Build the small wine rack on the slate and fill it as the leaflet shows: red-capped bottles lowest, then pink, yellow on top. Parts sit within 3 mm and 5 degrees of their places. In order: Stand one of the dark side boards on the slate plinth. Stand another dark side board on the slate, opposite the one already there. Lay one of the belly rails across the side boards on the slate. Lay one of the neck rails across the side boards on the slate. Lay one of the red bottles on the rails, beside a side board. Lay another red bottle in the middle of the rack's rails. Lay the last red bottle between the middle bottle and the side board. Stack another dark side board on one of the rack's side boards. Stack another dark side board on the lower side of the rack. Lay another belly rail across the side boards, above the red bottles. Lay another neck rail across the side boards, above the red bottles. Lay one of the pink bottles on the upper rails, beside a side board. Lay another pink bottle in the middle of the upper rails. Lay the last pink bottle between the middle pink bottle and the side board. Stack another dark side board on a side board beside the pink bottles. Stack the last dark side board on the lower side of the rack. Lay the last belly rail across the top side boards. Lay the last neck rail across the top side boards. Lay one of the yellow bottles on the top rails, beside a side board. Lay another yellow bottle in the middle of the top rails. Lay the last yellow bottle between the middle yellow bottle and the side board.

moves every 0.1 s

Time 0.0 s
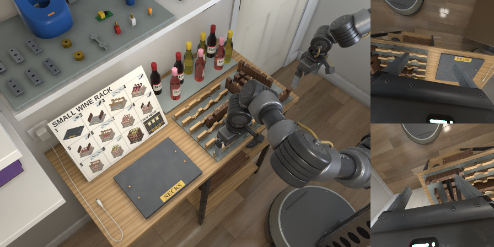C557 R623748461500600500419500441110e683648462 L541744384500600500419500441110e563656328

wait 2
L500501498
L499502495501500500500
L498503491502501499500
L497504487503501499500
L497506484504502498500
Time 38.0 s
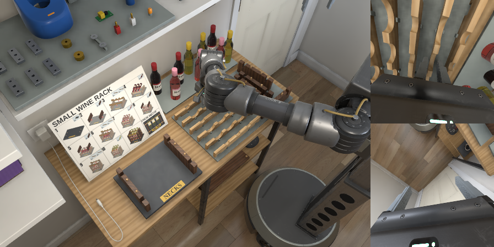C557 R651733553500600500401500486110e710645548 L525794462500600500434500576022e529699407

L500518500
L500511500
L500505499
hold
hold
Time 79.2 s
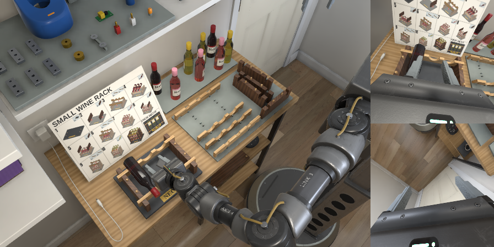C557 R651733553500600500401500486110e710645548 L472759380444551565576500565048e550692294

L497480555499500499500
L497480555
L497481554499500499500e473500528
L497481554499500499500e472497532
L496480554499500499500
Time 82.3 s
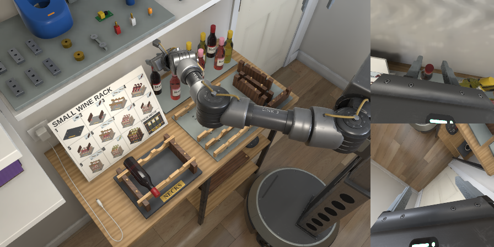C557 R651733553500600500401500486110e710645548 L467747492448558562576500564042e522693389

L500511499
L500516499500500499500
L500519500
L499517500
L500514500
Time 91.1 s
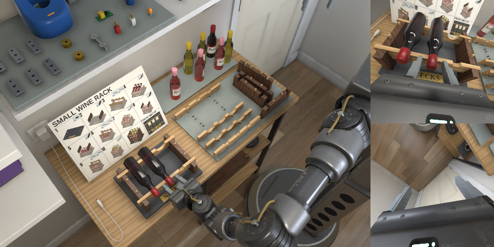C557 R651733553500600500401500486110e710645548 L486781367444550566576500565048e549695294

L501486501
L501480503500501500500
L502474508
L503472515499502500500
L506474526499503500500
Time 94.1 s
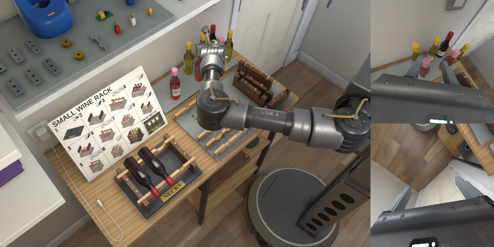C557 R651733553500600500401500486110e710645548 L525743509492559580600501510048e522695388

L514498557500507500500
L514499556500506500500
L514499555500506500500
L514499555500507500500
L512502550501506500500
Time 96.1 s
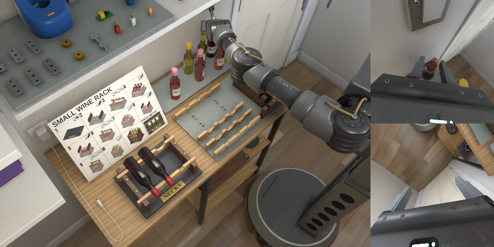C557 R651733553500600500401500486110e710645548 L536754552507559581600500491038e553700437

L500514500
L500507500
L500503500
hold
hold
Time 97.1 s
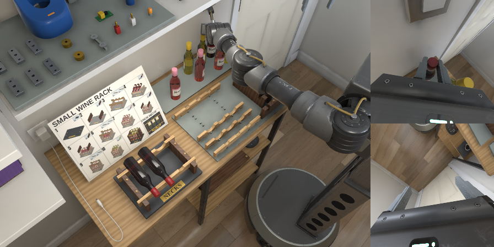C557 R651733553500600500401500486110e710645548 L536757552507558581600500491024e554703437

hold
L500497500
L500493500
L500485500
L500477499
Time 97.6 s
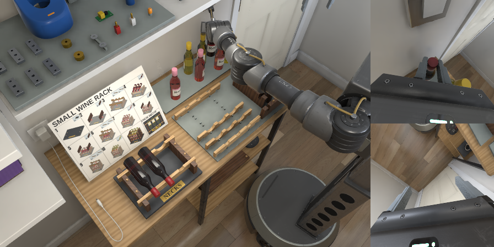C557 R651734553500600499401500486110e710645548 L536754552507559581600500491024e554701437

L501471498501499500500
L502470497502498501500
L504472495504496502500
L506473493505493504500
L509473490508490505500
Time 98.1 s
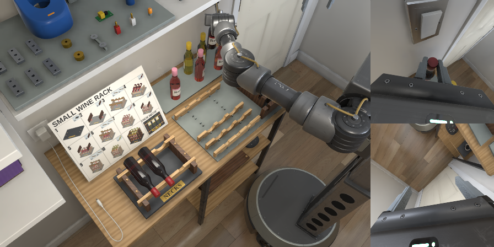C557 R651733553500600499401500486110e710645548 L538740550498555584600505500024e545695430

L511470487510488506500
L512471485510488506500
L512471487510488505500
L510474489509490504500
L507475491507493503500
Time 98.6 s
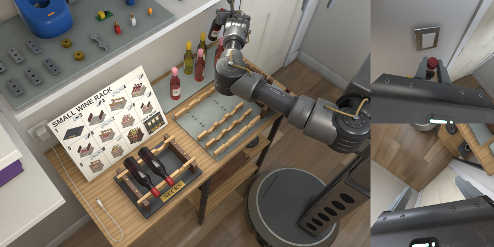C557 R651733553500600500401500486110e710645548 L543727543476539589597512521024e537695421

L503471492504496502500
L500466491503497501500
L496462486503498501500
L494460479503498501500
L490465470504497501500
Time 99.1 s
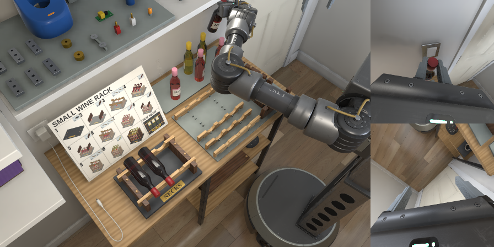C557 R651733553500600499401500486110e710645548 L541709536471535589596512526024e534687416

L487473461504496502500
L484485453505495502500
L482491448506495503500e479500453
L481498444506494502500
L481500443506494502500
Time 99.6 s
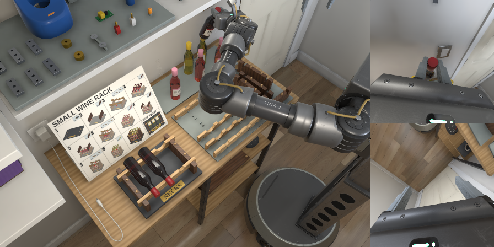C557 R651733553500600499401500486110e710645548 L532703511462526589592513536024e524685396

L481503442506494502500
L481504443506494502500
L481505443506494502500
L481507443507495502500
L481508443507495502500e504528438
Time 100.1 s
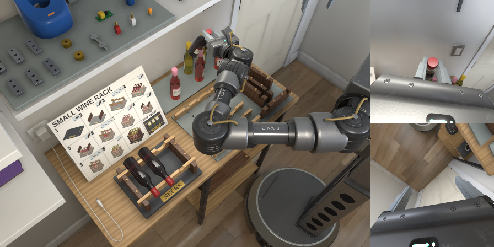C557 R651733553500600499401500486110e710645548 L523705486453517587588511545024e518694367

L481510443507494502500e508530439
L481511444506494502500
L482513445506495502500
L482515446507495502500
L481518446507495502500
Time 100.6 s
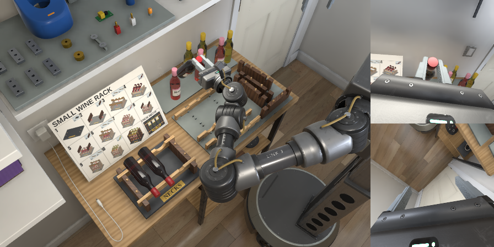C557 R651733553500600500401500486110e710645548 L511713455445506583583507555024e524708337

L481519447507494502500
L482520448507494501500e521507460
L483521449507495501500e520501464
L482521449506495501500
L482520452505496501500
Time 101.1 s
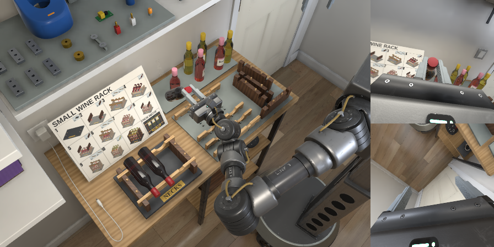C557 R651733553500600500401500486110e710645548 L501724429438496578578502562024e535711316

L482520453504497501500
L480518453503498501500
L479518453502498501500
L479520454
L480523457
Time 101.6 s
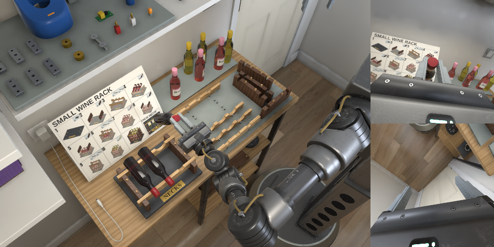C557 R651733553500600500401500486110e710645548 L491735406436493577577500564024e542705303

L482527463
L486529472
L492529482
L496525490
L498516496
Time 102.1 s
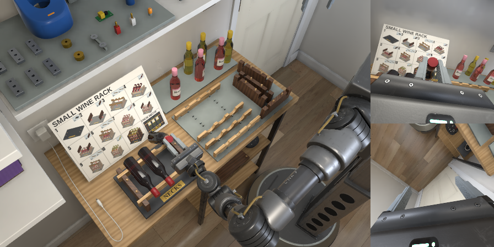C557 R651733553500600500401500486110e710645548 L485749395436494576576500564024e544708302

L499508499
L500502500
L501500500
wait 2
L500499500501500501500
L501499500
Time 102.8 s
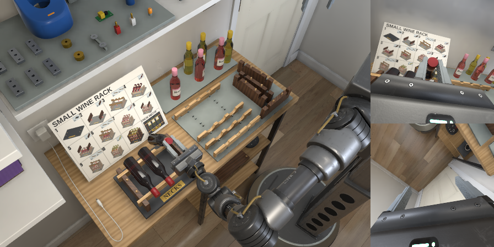C557 R651733553500600500401500486110e710645548 L485750395436493576576500565024e544710303

L501500499
L502501498
L504503496
L506505494499500500500
L509508491497500498500
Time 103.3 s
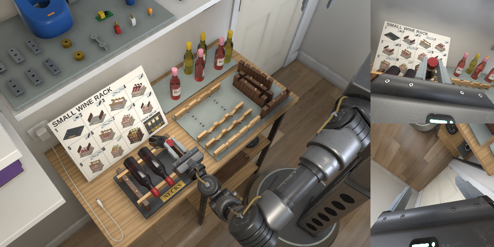C557 R651733553500600500401500486110e710645548 L486752393436494576576500565024e544710303

L511510488495500496500
L514517486492500493500
L515521483489500490500
L515523483489500489500
L515525483488500489500
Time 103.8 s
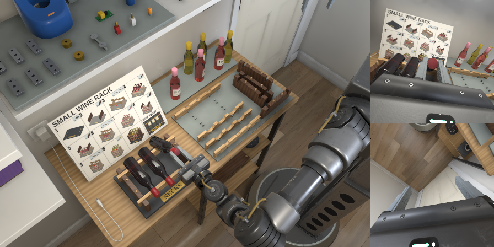C557 R651733553500600500401500486110e710645548 L491759387436509576576500565024e547704298

L514527484487500489500
L513527486487500489500
L512529487487500488500
L510529489488500489500
L508527491489500490500
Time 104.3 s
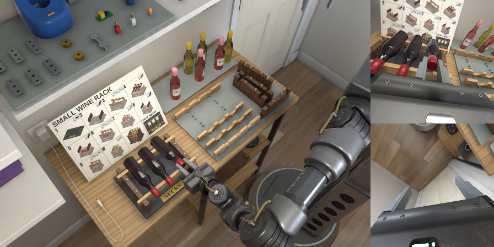C557 R651733553500600500401500486110e710645548 L497772380439533572576500565024e549699295

L507525492490500491500
L505519494492500492500
L503514496493500494500
L502509498495500496500
L502506499497500497500
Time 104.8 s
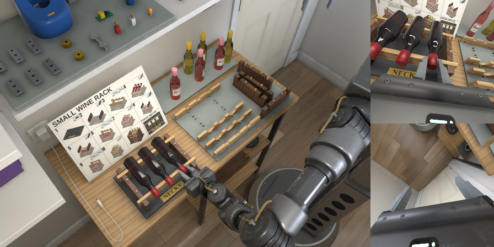C557 R651733553500600500401500486110e710645548 L499780378443547567576500565024e549698295

hold
L501502499
hold
hold
L500501499497500498512
hold
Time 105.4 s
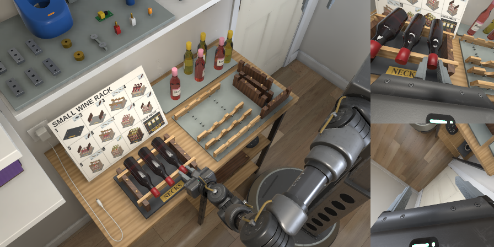C557 R651733553500600500401500486110e710645548 L499781378443548567576500565024e549698295

L500501500
L500501500499500499500
hold
hold
hold
hold
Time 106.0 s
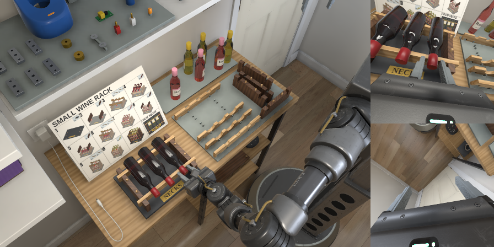C557 R651733553500600500401500486110e710645548 L499781378444550566576500565036e549697295

L500497500500500500492
L500494500
L501487501
L502480503499501500500
L504475507498502500500
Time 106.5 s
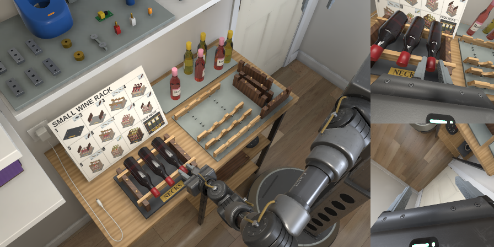C557 R651733553500600500401500486110e710645548 L499777379444550566577501564028e550694294

L506474513497503500500
L511479523494506500500
L516487533491509500500
L522495541489512500500
L526500546487513499500
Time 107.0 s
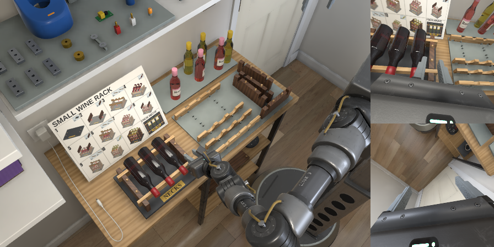C557 R652733553500600500401500486110e710645548 L506768391452558566584508554028e550692294

L530502548487515499500
L531502548487516499500e473521530
L534502546487516499500
L535501545488517500500
L537503543488517499500
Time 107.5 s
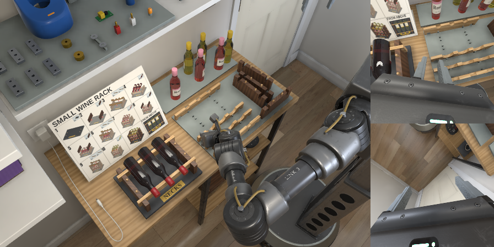C557 R651733553500600500401500486110e710645548 L523769415469572562595517527028e537702310

L538503542489517499500
L539502540490517499500
L542502539490518499500
L543502537490518498500
L544502536491518498500
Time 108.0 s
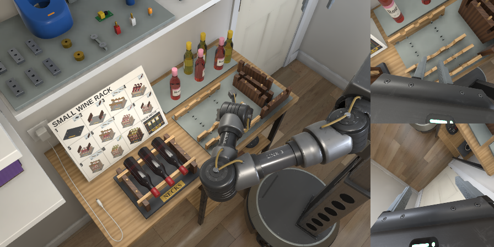C557 R651733553500600500401500486110e710645548 L544770434488582555598518494028e523708341

L546502535492519498500e487497571
L548501533492519498500
L550501532493519497500
L551501531494519497500
L553500529495519497500
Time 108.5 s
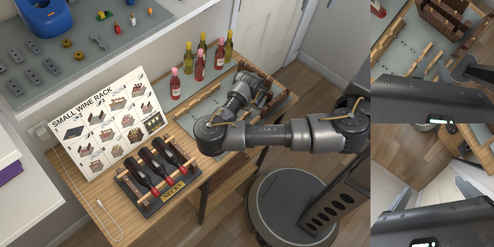C557 R651733553500600500401500486110e710645548 L569771451508589545591512460028e521707376

L553500527496519496500
L554501525496519496500
L553502523497518496500
L549505520498516496500e518505544
L543509516498514496500
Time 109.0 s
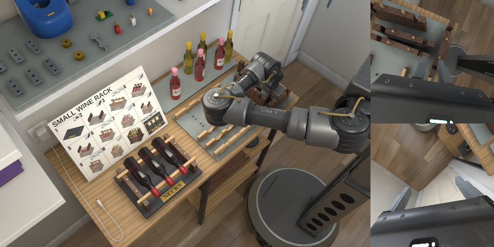C557 R651733553500600500401500486110e710645548 L595772462526591533574503433028e529710403

L533512512499511497500
L523513508500507498500
L512510504500504499500
L506507501500502499500
L502503500
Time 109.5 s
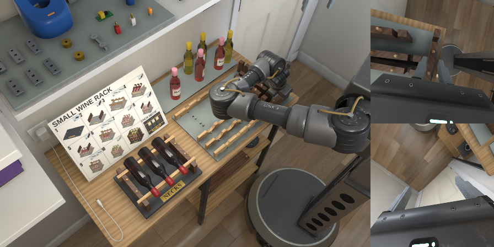C557 R651733553500600500401500486110e710645548 L606777466533590528565500424028e535715411

hold
hold
L500502500500500500496
L500506500
L500514499500501500500
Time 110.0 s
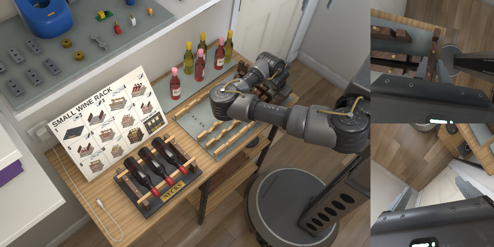C557 R651733553500600500401500486110e710645548 L607779466533590528565500424024e535716410

L500520499
L500523499
L499522500
L500516500
L500510500501500500476
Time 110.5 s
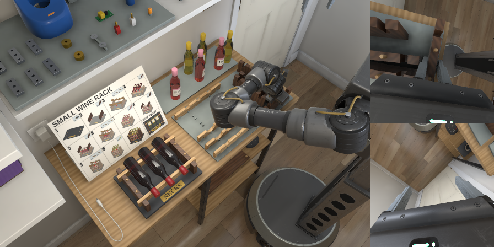C557 R651733553500600500401500486110e710645548 L607789466533590528565500424024e536723408

L500505500
hold
hold
L500501500
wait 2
L500498500
L500495500
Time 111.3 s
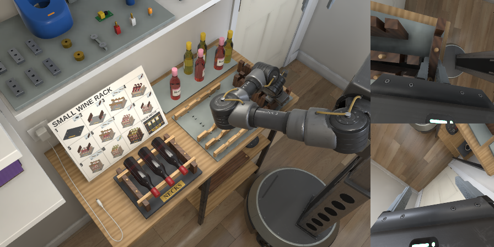C557 R652733553500600500401500486110e710645548 L606790466533590529565500424018e536724407

L500486500
L500477499
L500466499
L499460499499499500500
L495458497e491461507
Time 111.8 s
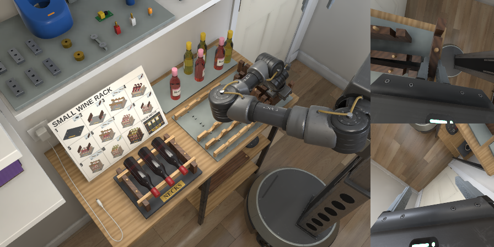C557 R651733553500600500401500486110e710645548 L606779466533590529565501424018e534715410

L491461494499497500500e488455500
L482469487499495500500e486460488
L473478480498492501500e483469476
L464487474497490501500
L457492470497488501500
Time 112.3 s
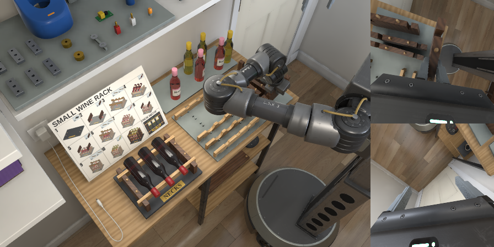C557 R652733553500600500401500486110e710645548 L596763459529591530573499431018e527698403

L453495467497487501500
L452496466497486501500
L452496466497486501500
L452496466497486502500
L452496466497486502500
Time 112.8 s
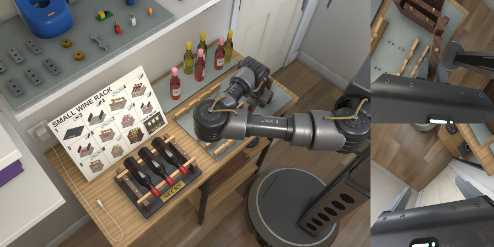C557 R651733553500600500401500486110e710645548 L571761442520593531587498451018e519694375

L452496467498486501500
L452496467499486501500e502491446
L452496466499485501500
L452495466499485502500
L452495466499486502500
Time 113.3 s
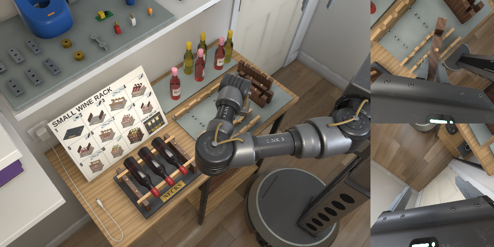C557 R651733553500600500401500486110e710645548 L546759426510594532597499475018e520690347

L452495467499486501500
L452496466499485501500
L452496466499485501500
L452496466500486502500e514495468
L452495467501486502500e513495471
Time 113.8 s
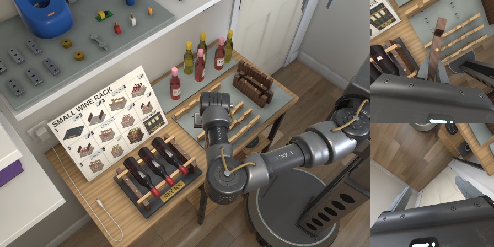C557 R651733553500600500401500486110e710645548 L520757410500594533600500500018e526689327

L453495467501486502500e512496475
L452495466501485501500
L452495466501485501500
L451496466501485501500
L452497467501486502500
